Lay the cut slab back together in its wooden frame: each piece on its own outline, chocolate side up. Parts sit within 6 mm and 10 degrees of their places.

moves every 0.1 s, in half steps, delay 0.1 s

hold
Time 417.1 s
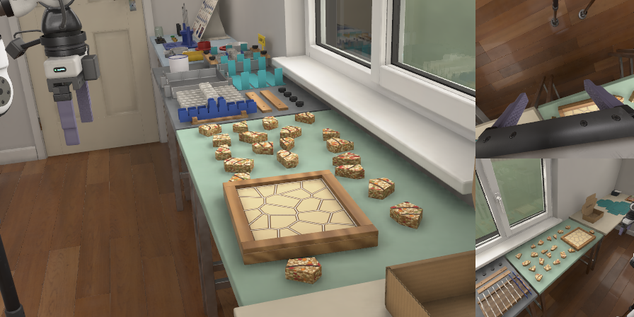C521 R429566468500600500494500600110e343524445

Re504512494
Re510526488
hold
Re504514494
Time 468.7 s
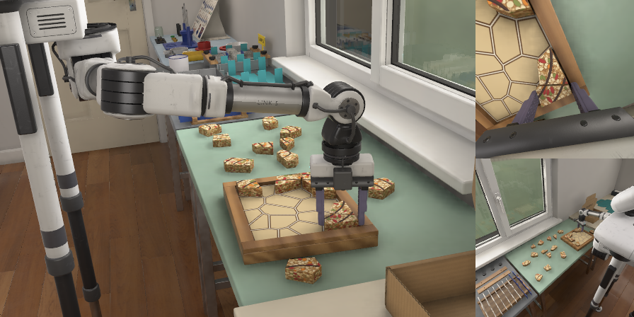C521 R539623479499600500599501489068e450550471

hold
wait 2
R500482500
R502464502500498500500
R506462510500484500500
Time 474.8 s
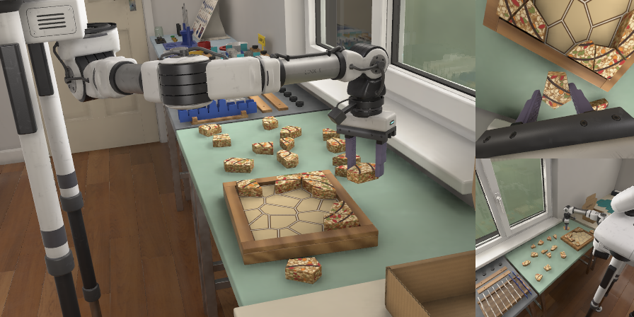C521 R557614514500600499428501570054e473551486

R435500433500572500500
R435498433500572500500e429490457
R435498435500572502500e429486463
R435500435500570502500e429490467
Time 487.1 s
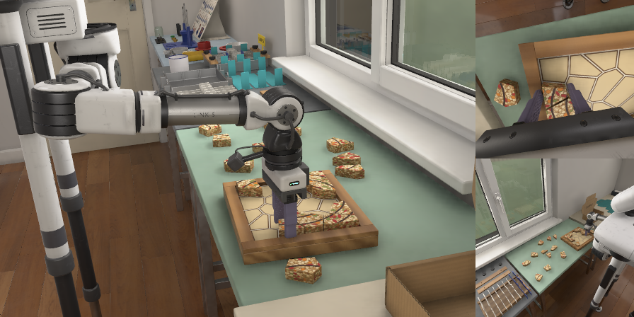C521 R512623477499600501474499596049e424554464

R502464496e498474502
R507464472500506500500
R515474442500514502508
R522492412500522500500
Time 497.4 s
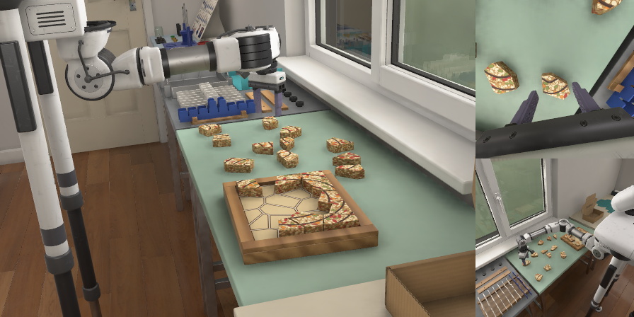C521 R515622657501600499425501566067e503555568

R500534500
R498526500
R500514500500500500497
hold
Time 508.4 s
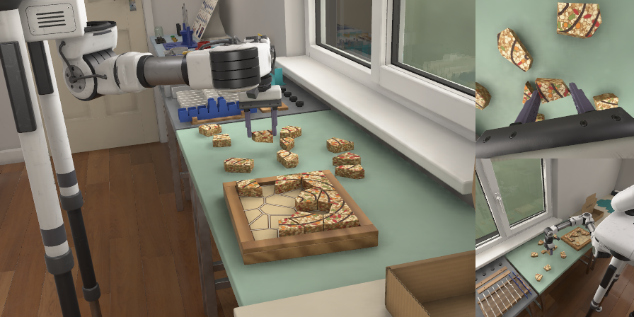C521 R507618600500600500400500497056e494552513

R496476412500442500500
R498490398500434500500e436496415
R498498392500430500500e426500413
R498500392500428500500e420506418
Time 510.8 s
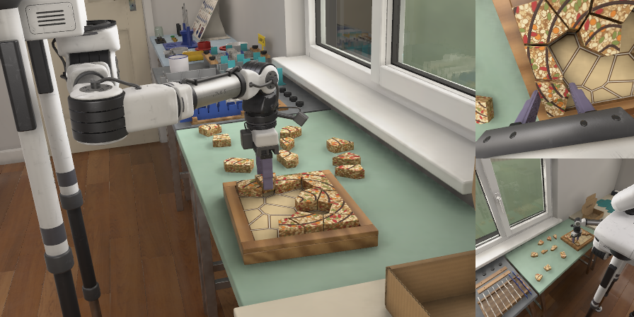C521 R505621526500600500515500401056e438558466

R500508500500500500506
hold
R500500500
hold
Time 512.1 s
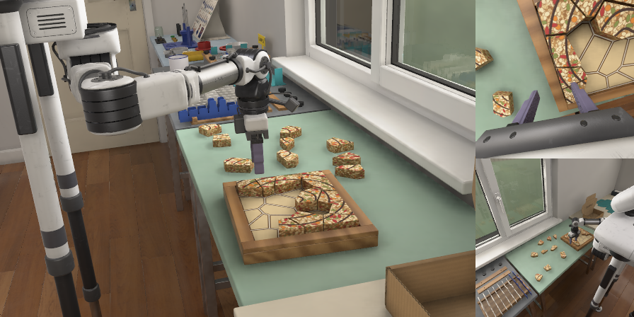C521 R501615543500600499501499400059e447554470

R462502623502530502497
R464508617500530502500
R470516605500526500500
R476526580502520500500
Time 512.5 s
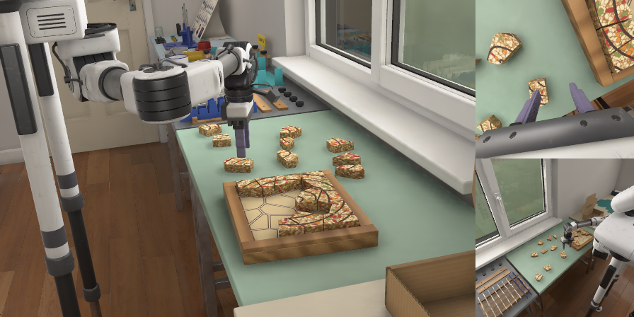C521 R494616565500600499482499402056e463554478

R483530556502516500500e549512539
R491520530
hold
R500502500
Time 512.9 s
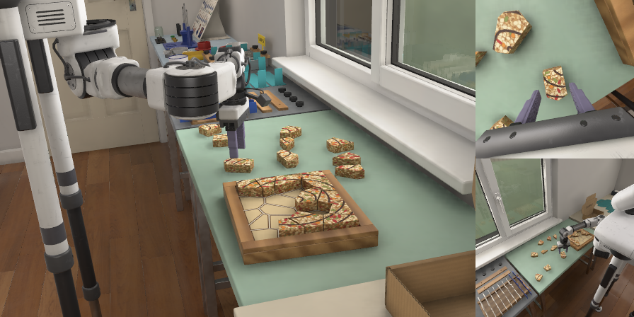C521 R490621575500600499473499404056e475556487

hold
hold
hold
R500512500
R500526500
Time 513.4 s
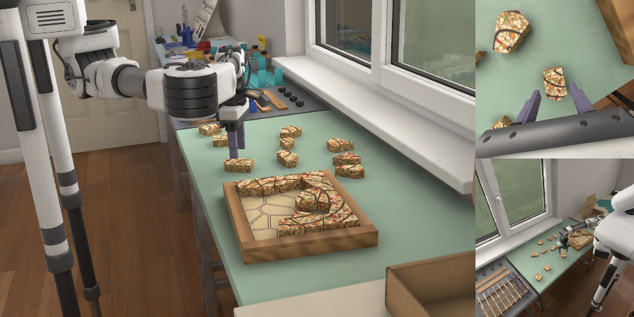C521 R490621575500600500473500404056e475556486

R500534500
R500534500
R500526500
R500514500500500500497
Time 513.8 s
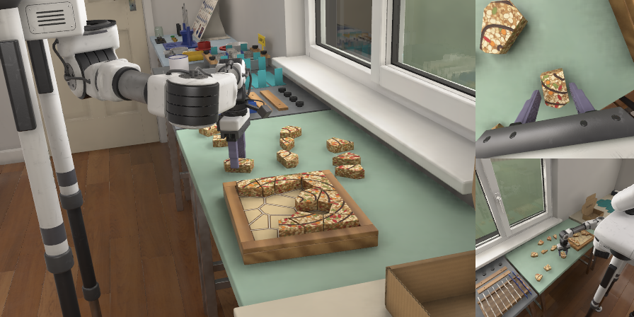C521 R490628575500600500473500404056e475560487

R500506500
hold
hold
R500500500500500500497
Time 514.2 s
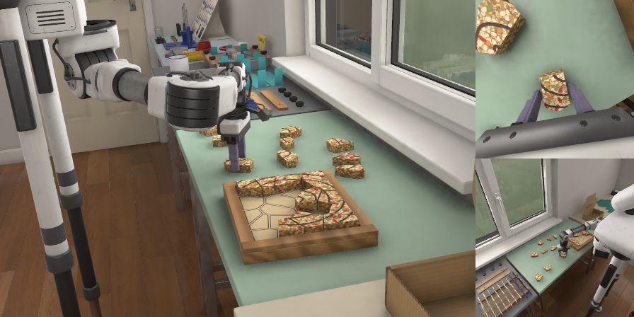C521 R490630575500600500473500404053e475561487

hold
R500500500500500500497
hold
R500500500500500500497
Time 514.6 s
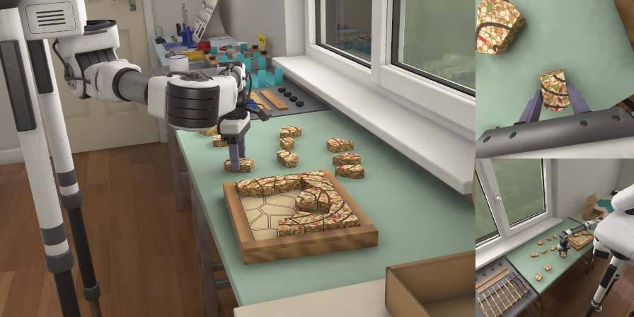C521 R490630575500600500473500404046e475561487

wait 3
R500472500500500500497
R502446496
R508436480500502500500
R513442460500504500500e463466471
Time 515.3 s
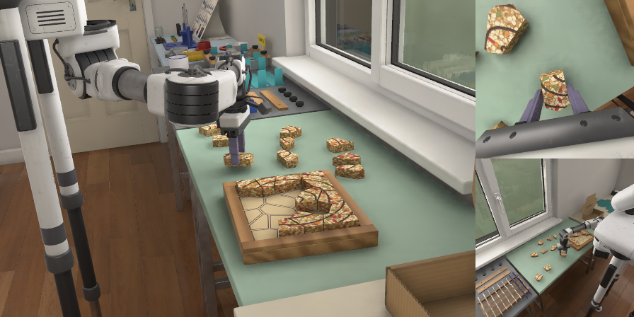C521 R491622575500600500473500404045e473557485

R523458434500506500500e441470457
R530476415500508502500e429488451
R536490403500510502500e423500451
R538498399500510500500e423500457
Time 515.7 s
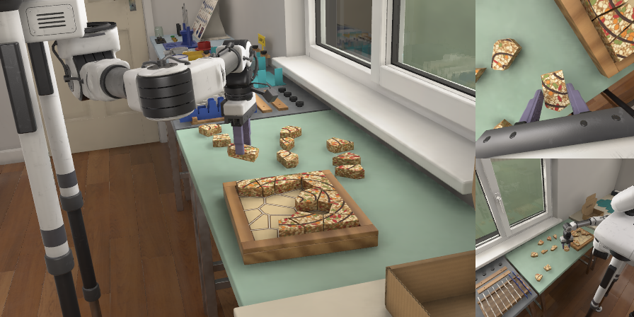C521 R495614562499600500469500405046e463553478

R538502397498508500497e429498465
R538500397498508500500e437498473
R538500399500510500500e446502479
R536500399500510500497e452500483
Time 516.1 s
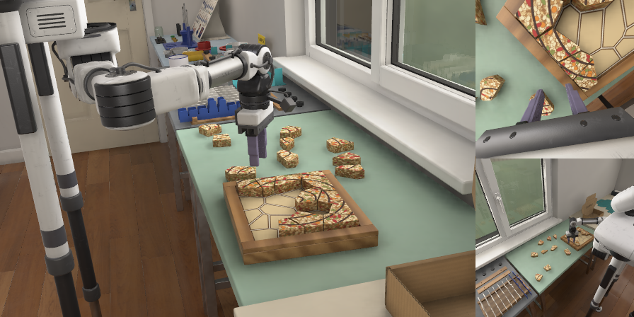C521 R504614540499600500462500407040e447553470

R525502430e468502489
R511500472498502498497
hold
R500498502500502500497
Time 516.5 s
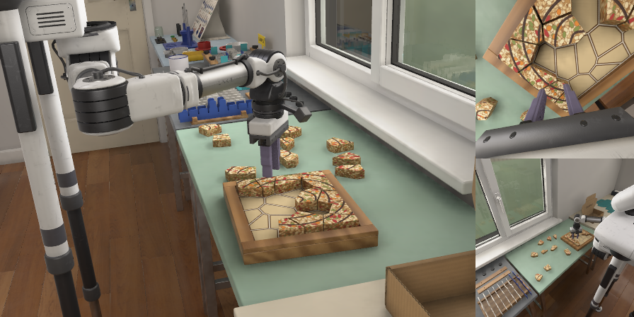C521 R509614525499600500458500409034e440554467

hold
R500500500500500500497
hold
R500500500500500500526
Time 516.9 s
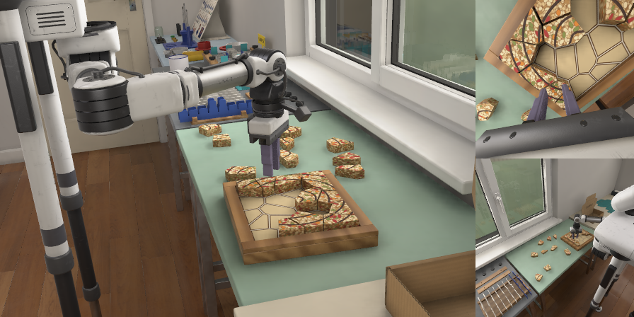C521 R509614525499600500457500409028e440554467

hold
hold
hold
hold
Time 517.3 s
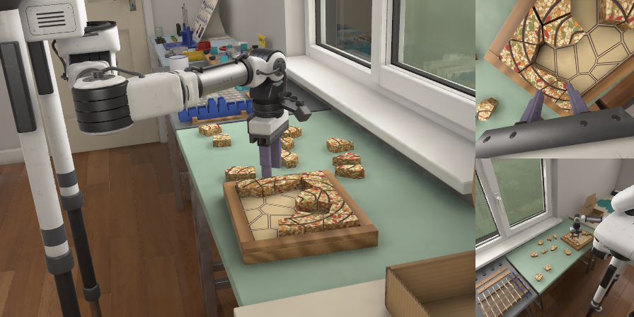C521 R509614525499600500457500409052e440554467

hold
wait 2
R488500524500492500500
R475502552500484500500
R462504585500476500500e534498511
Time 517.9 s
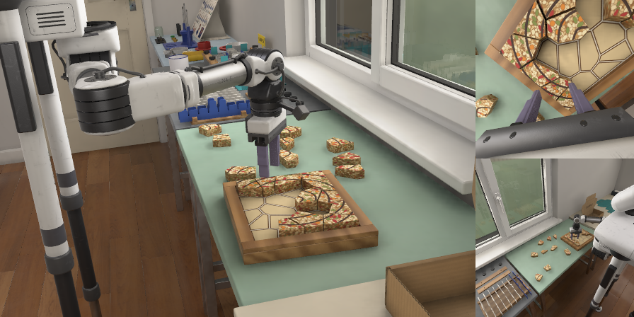C521 R508614529499600500461500408054e441554467

R450504605500468500500e550496519
R448506609500466500500e560498525
R452510603500468500500
R462512583500476500500
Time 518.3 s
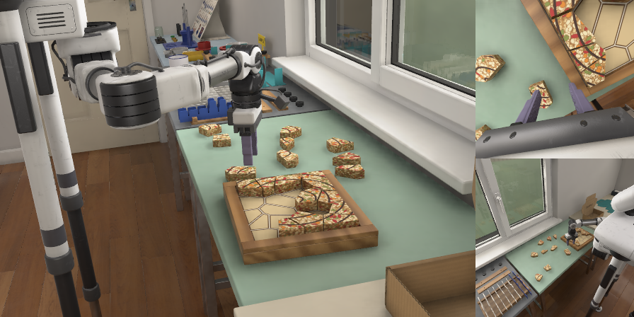C521 R497615550500600500483500401054e451554471

R473512559502482500500
R487508530
hold
R500502500500500500500
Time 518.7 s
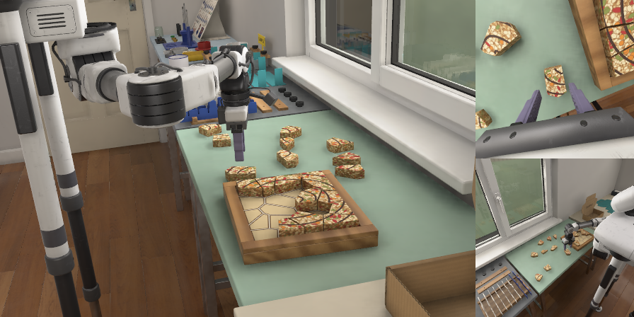C521 R492617561500600500494500400054e461555476

hold
R500502500
R500516500500502500500
R500534498
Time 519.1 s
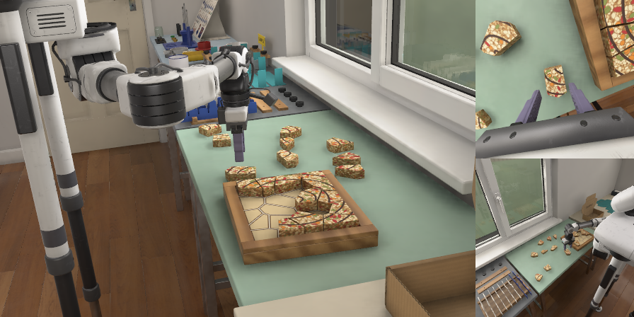C521 R492618561500600500494500400054e461556476

R500546498500502500500
R500548500
R500538500
R500522500500500500497e502502502
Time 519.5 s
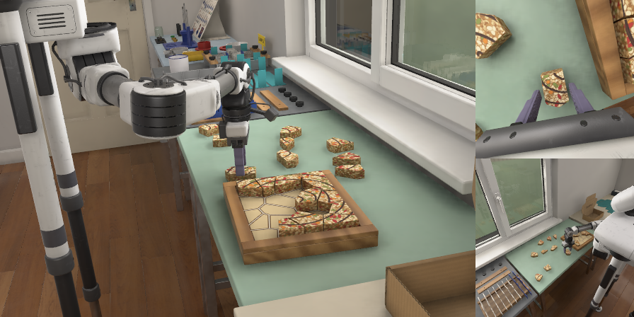C521 R492628561500600500493500400054e461562476

R500508500e502498502
R500502500e500500500
hold
hold
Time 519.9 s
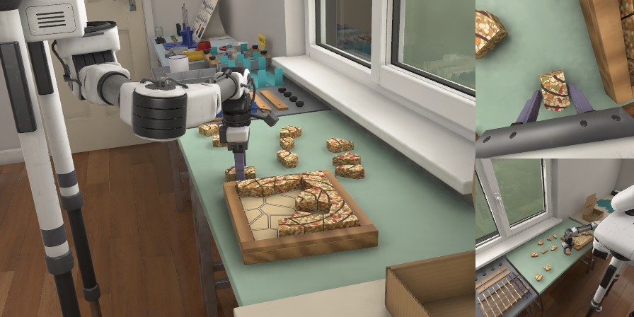C521 R492630561500600500493500400051e461561476

R500500500500500500497
hold
R500500500500500500497
hold
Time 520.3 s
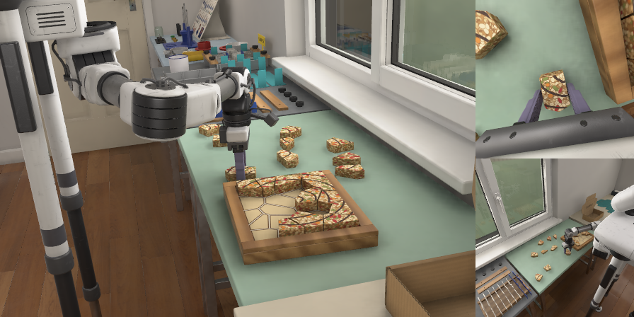C521 R492630561500600500493500400046e461561476

R500500500500500500497
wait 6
R502500502
hold
hold
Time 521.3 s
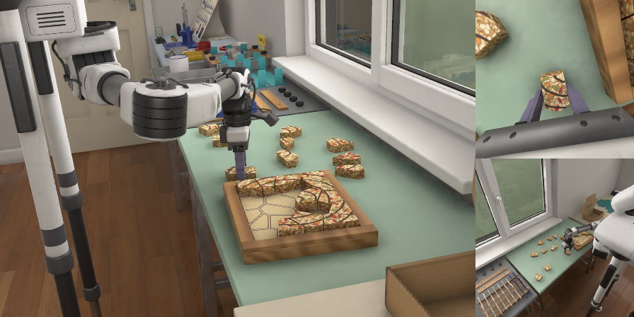C521 R492630561500600500493500400045e461561477

hold
R500472500
R500446496500500500497
R508436480500504500500
R515442462500510500500
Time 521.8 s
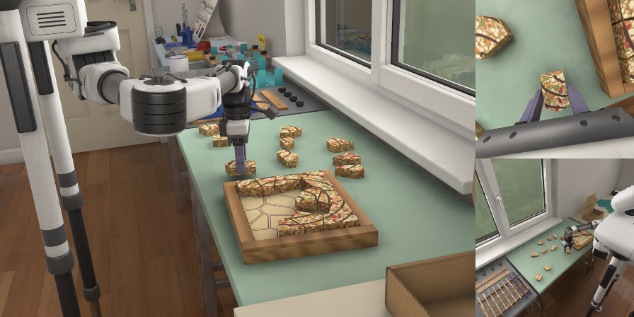C521 R493622560500600500493500400045e459557475

R527458439500516500500
R537476421500520502500e446484475
R540490409500522502500e442486475
R542498405498522500500
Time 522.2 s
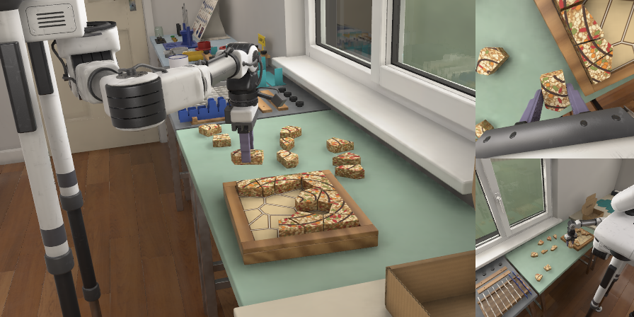C521 R498614549499600500482500402045e451554471

R542500405498522500500
R542500405500522500500
R540500411500522500500e470502491
R535502421498520500500e480494494
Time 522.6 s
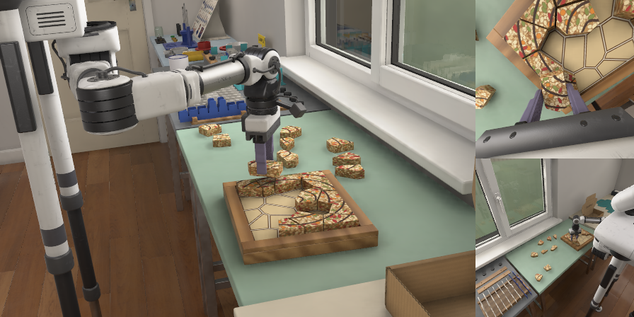C521 R508614528499600500466500406045e441554467

R527506439498514498500e486500496
R519510458500510498500e492506498
R512508478
hold
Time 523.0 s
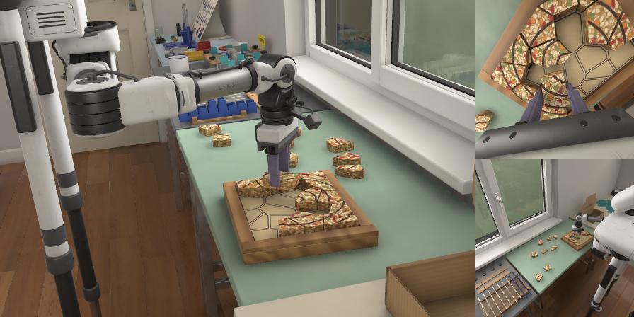C521 R514616513499600500454500411045e437555466

R500500502498500500500
hold
hold
R498506500
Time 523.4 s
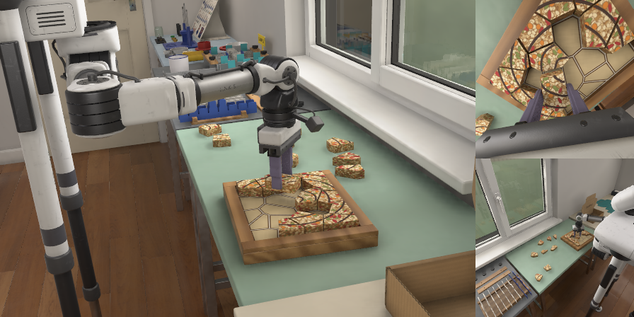C521 R514616513499600499454499411045e437555466

R498512500
R500520500
R500526500
R500526500
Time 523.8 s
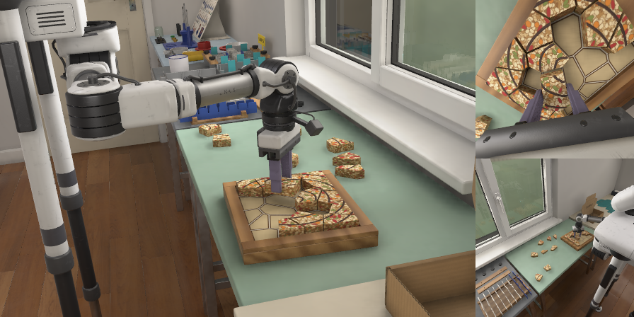C521 R514619513499600499454499411045e437556466

R500524500
R500516500
R500508500500500500506
hold
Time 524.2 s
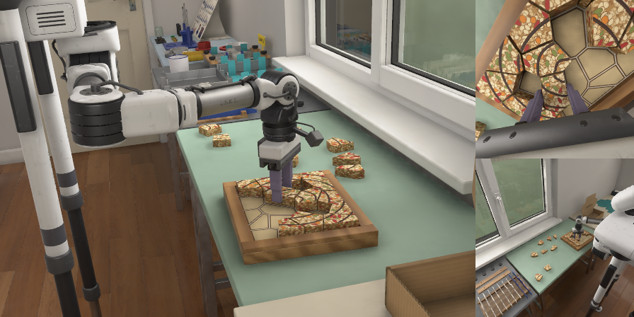C521 R514624513499600499454499411045e437559466

hold
hold
hold
hold
